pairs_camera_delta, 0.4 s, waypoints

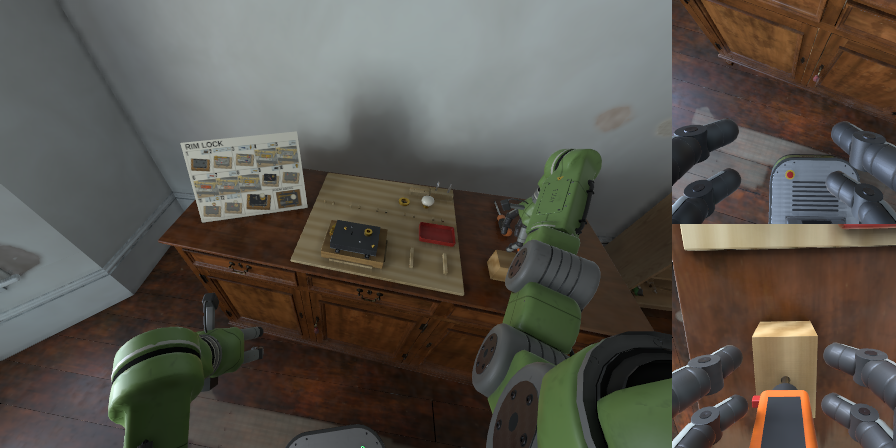R 520 48 749, 0 69 73, 23 -71 67, 51, tips 18 -33 147, 18 33 146, -18 33 146, -18 -33 146. L -202 239 515, -5 31 95, 99 -8 8, 58, tips 18 37 147, 18 -37 147, -18 -37 147, -18 37 147. Base. Camera 1691, 0 -68 -73

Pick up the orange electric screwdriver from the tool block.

R: position x=+45 y=+16 z=+0 rotation rx=+0.0 ry=+0.6 rz=+0.1 grip=+1 thumb thumb_x=+0 thumb_y=+0 thumb_z=+0 index index_x=+0 index_y=+1 index_z=+1 middle middle_x=+0 middle_y=+1 middle_z=+1 ring ring_x=+0 ring_y=-1 ring_z=+0 | L: position x=+0 y=+0 z=+0 grip=-1 index index_x=+0 index_y=+0 index_z=+0 middle middle_x=+0 middle_y=+0 middle_z=+0 ring ring_x=+0 ring_y=+1 ring_z=+1 | base forward=+0 left=+0 turn_left=+0.0
